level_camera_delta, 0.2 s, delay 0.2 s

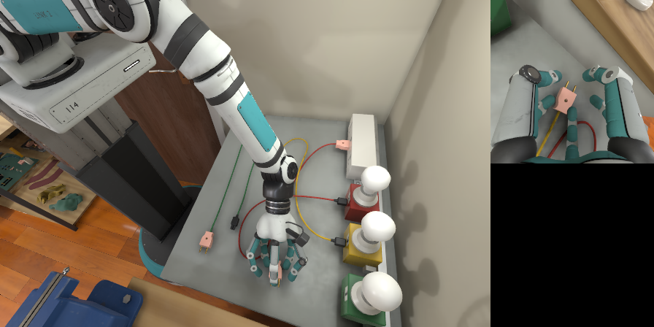R -12 594 127, -12 67 -74, -91 23 36, 65, tips 0 -40 146, 38 -13 147, 24 33 147, -24 33 146, -39 -12 147. Camera 633, -12 78 62, 99 15 0

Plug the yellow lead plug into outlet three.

R500504503500500500473t500512500i488505499m492489499r507491499l512504499
